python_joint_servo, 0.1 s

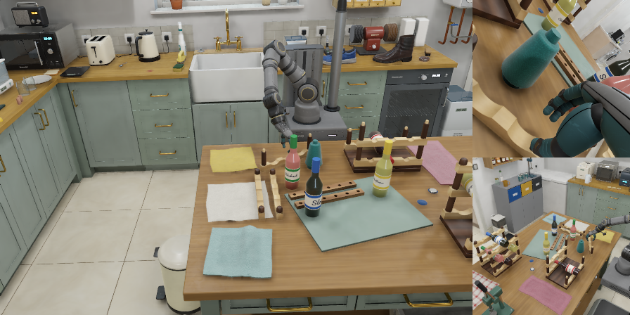R joints -77 -39 -103 120 -9 31 -57, 420 -144 75, 0 0 -100, 88 48 0, 33, tips 12 17 104, 20 62 105, 5 62 105. Torso joints 579. Base. Camera 1898 -340 908, -86 -2 -51, 0 100 -4
arm.servo_j([-1.348, -0.677, -1.797, 2.092, -0.155, 0.549, -0.997])
arm.gripper.move(0.033)
arm.move_thumb(0.012, 0.017, 0.104)
arm.move_index(0.020, 0.062, 0.105)
arm.move_middle(0.005, 0.062, 0.105)
torso.move(0.579)
base.move(0.000, 0.000, 0.000)

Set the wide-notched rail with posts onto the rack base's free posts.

arm.servo_j([-1.382, -0.726, -1.860, 2.113, -0.197, 0.501, -1.031])
